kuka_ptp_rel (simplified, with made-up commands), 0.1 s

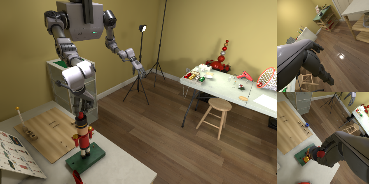R joints 65 10 32 19 -107 -122, 634 -365 357, 16 -30 -94, -43 84 -34, 25, tips 15 25 124, 22 64 125, 5 67 125, -11 40 66, -27 38 59. L joints -38 22 132 0 -52 15, 306 344 240, 10 12 -99, -99 6 -9, 96, tips 15 12 123, 26 -105 124, 5 -106 125, -16 -106 122, -40 -102 103. Torso joints 774. Base. Camera 1290 -635 898, -60 61 -51, 68 73 7

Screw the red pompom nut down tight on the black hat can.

R: GRIP(19.7)
R: SET_thumb({thumb_x 0.0, thumb_y -1.7, thumb_z 0.1})
R: SET_index({index_x 0.6, index_y 1.0, index_z 0.3})
R: SET_middle({middle_x 0.0, middle_y -1.5, middle_z 0.0})
